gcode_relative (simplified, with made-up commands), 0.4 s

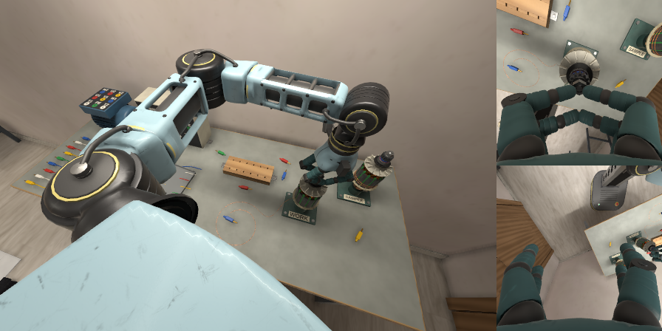R 272 -389 589, 0 0 -100, 0 100 0, 112, tips 19 -66 131, 19 66 131, -19 66 131, -19 -66 131. L 422 75 233, 1 0 -100, 69 -73 0, 7, tips 19 12 109, 19 -11 109, -19 -6 107, -19 6 107. Base. Head 42 54. Camera 106 48 645, 43 39 -81, 67 -74 0

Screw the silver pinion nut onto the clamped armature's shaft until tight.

T1 G91 G1 X-0.1 Y0.5 Z0.1
T2 G91 G1 X-1.8 Y15.2 Z-0.2 A-0.1 B0.1 C-49.1 S0.0
